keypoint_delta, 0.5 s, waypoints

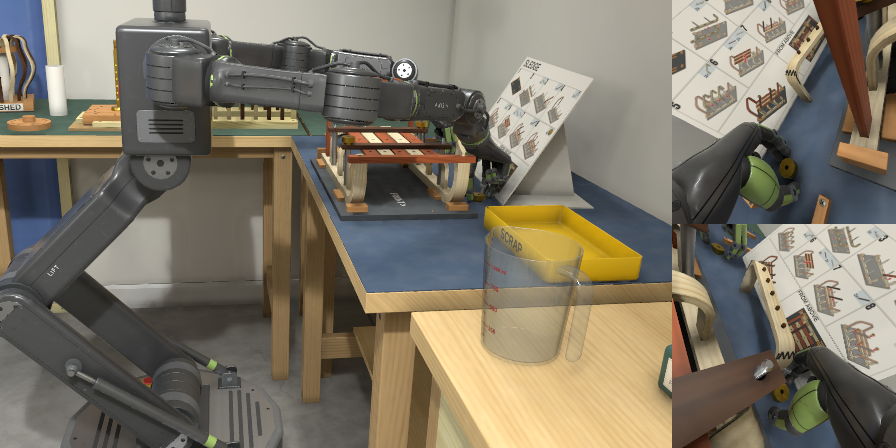R 314 408 1411, 0 100 0, 71 0 70, 39, tips 15 20 124, 24 74 125, 6 74 126, -10 40 66, -21 39 60. L 268 408 1772, 0 100 0, -86 0 51, 38, tips 15 -20 124, 24 -73 125, 6 -74 125, -10 -41 66, -22 -39 60. Base. Camera 1264, 1 33 95, 100 -4 0

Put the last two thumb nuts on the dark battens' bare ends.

R500500500518500519482500483t500513500i500487500m500485500r500500500l500500500 L501500500525499483471499515t500488500i500513500m500514500r500500500l500500500 B500500500
